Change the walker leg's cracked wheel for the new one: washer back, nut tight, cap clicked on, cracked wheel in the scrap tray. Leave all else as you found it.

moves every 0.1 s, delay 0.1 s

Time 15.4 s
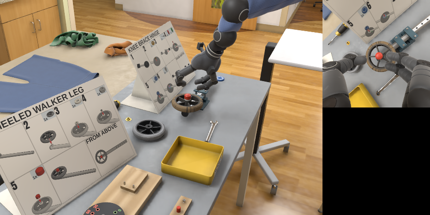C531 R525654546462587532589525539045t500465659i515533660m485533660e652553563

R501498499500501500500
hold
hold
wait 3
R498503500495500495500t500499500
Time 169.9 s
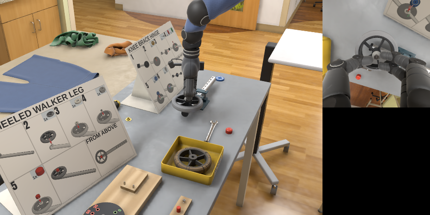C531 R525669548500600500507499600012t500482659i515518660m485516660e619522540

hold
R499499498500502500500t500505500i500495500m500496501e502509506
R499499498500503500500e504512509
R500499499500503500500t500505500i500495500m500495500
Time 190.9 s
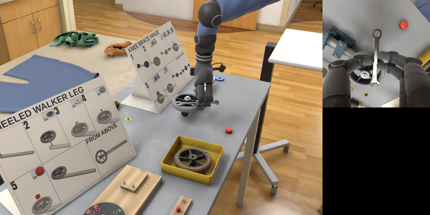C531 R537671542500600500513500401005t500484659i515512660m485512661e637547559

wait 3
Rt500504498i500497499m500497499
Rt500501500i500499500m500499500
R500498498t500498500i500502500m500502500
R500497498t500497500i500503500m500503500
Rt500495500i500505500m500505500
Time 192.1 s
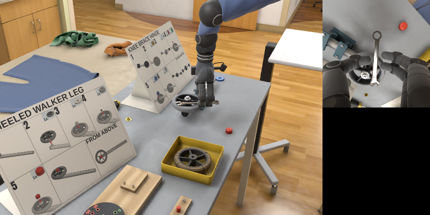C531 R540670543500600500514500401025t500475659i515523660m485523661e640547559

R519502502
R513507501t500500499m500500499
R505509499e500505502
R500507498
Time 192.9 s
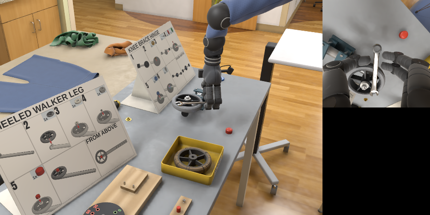C531 R545674544499600500514500401025t500475658i515523660m485523660e645549561

Rt500504500i500495499m500496500
R500499499t500505500m500495500
Ri500495499
Rt500503500i500495500m500495500
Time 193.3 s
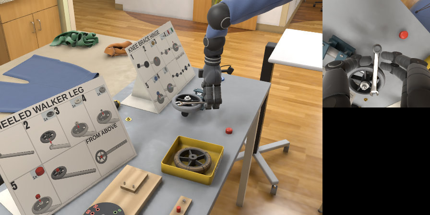C531 R545674544500600500514500401016t500479658i515518660m485518660e645549561

Rt500503500i500495500m500495500
Rt500503500i500496500m500495500
Rt500504500i500495500m500495500
Rt500499500i500499500m500500499
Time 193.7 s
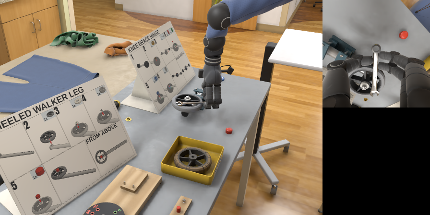C531 R545674544499600500514500401010t500482659i515514660m485514660e645549561

Rt500504497i500497498m500497498
Rt500509495i500494496m500493496
Rt500512493i500491495m500491495
hold
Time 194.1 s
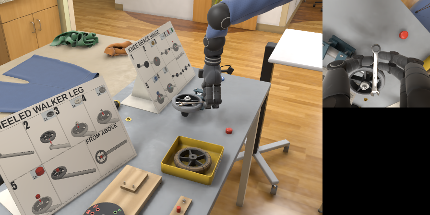C531 R545674544500600500514500401008t500483657i515513659m485514659e645549561

Rt500511494i500490495m500490495
hold
hold
hold
hold
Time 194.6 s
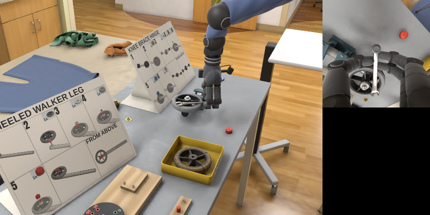C531 R545674544500600500514500401007t500483657i515513659m485513659e645549561

hold
R500491499
R501484499
R504480502
R509482507
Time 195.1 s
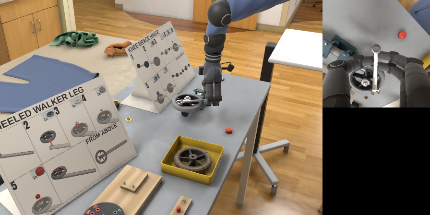C531 R545669544499600500514500401007t500483657i515513659m485513659e647547560

R516488512500499499500
R520494516e519500501
R521498517e520501501
R520499516500499500500
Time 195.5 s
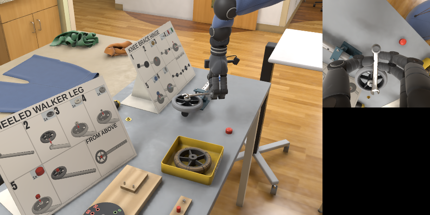C531 R554667552500600500515500401007t500483657i515513659m485513659e655546561

R515502511
R509505506
R504504502
hold
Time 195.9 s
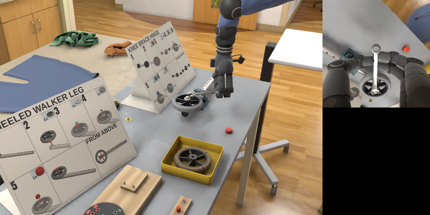C531 R557669555500600499516499401007t500483657i515513659m485513659e659548562

hold
hold
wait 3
R499499499
R499500499
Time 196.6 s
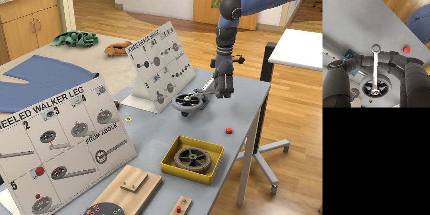C531 R557669555500600500516500401007t500483657i515513659m485513659e659548562

R499502499
R500503499
R500503498
R500502498
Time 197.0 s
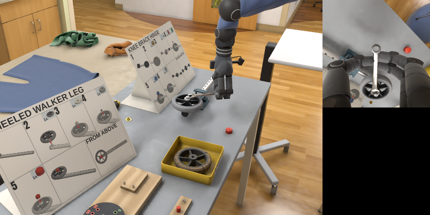C531 R557671555500600500516500401007t500483657i515513659m485513659e659549562

hold
hold
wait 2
R498499498
R496499497
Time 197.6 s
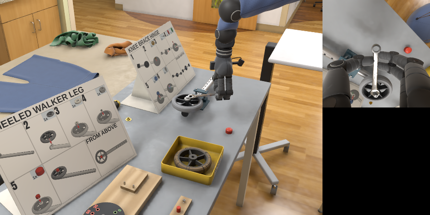C531 R556671555500600500516500401007t500483657i515513659m485513659e658549562

R495498496
R495498496
R496498497
R496498497
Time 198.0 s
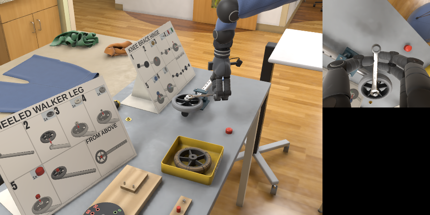C531 R554671554500600500516500401007t500483657i515513659m485513659e656549562

R496498497
R496498497
hold
R499498498t500510495m500489494
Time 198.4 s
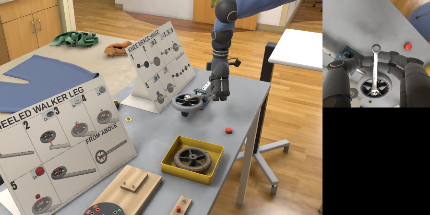C531 R553671554500600500516500401007t500483657i515513659m485513659e655549562

hold
hold
R500498494501504500500
R500498489501509500500
R500498487500511500500
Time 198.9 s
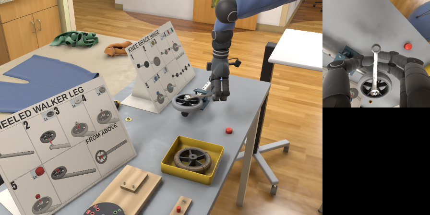C531 R554671552500600500512500401007t500483658i515513659m485513659e655549562

R500498487500511500500e498500500
R499498487500511500500
R498497487500511500500
R498498487500511500500
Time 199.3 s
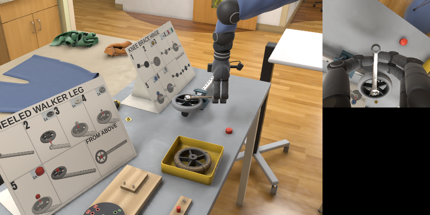C531 R554671547500600500494500400007t500483658i515512659m485513659e655549562

R498498487500510500500
R498498490500506500500
hold
hold
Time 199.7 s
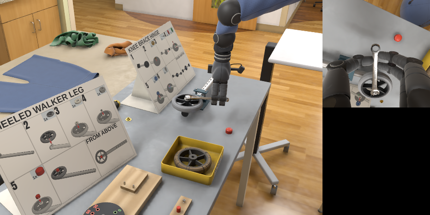C531 R554671544500600500485500401007t500482658i515512659m485512659e654549562

hold
R499498497500501500500
R499498496500502500500
R498498495500503499500i500492496m500491495
R498498494500503499500
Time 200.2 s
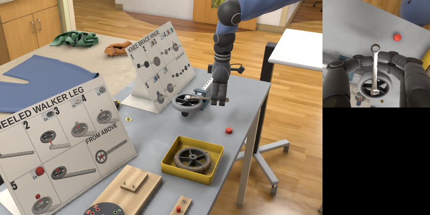C531 R554671544500600499482499402007t500482658i515512659m485512659e654549562

R498498494501503500500
R498498494501503500500
R498498494500503500500
R498499494500503500500
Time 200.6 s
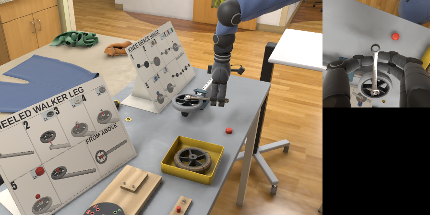C531 R553671542500600500479500402007t500482658i515512659m485512659e653550562

R498499494500503500500
R498498494500503500500
R498498494500503500500
R498498494501503500500
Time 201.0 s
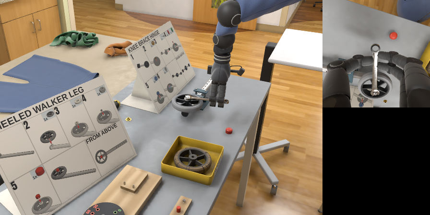C531 R553671541500600499474499404007t500482658i515512659m485512659e653550562

R498498494501503500500
R498498494500503500500
R498498494500503499500
R498498494500503499500
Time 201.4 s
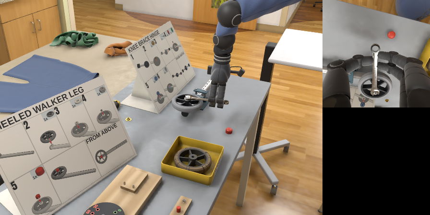C531 R553671540500600500470500405007t500482658i515512659m485512659e652550562

R497498494500503500500
R498498494500503500500
R498498494501503500500e496499499
R497498494501503500500e496498499
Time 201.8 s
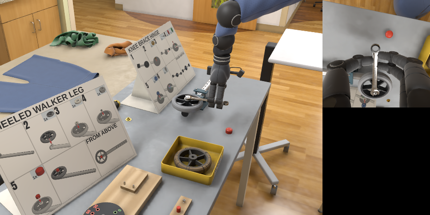C531 R552671538500600499466500406007t500482658i515512659m485512659e651550562

R497498494500503500500t500512494i500493497
R500498499500500500500
hold
hold
